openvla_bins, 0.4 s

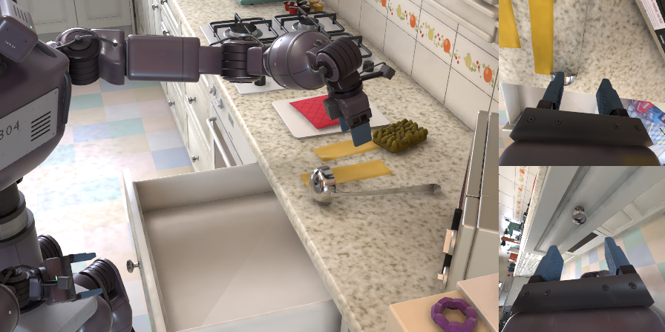R -353 243 1442, 82 -8 56, 24 95 -22, 70. L 222 -74 1348, 28 76 58, 28 52 -81, 55. Camera 1040, 0 -84 -54

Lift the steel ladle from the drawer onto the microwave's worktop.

done
